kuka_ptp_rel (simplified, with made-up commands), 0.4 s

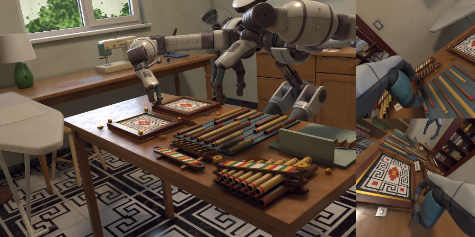R joints 129 42 -90 95 106 -57 -27, 793 -57 833, 0 0 -100, 26 97 0, 0, tips 24 43 132, 33 71 135, 9 55 81. L joints 149 71 -97 93 83 -67 24, 816 506 978, 0 0 -100, -100 -1 0, 58, tips 22 -19 153, 30 -97 155, 6 -97 155. Torso joints 235. Base. Camera 1542 1336 1265, -50 -81 -31, -83 56 -10

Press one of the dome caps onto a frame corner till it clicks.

R: PTP_REL {A1 -0.06, A2 -0.03, A3 -1.08, A4 -0.25, A5 0.30, A6 0.96, A7 -0.61}
R: SET_middle({middle_x 0.0, middle_y 0.4, middle_z -1.3})
L: PTP_REL {A1 -0.13, A2 -0.20, A3 -0.07, A4 -0.22, A5 0.00, A6 0.09, A7 -0.02}
L: GRIP(57.7)
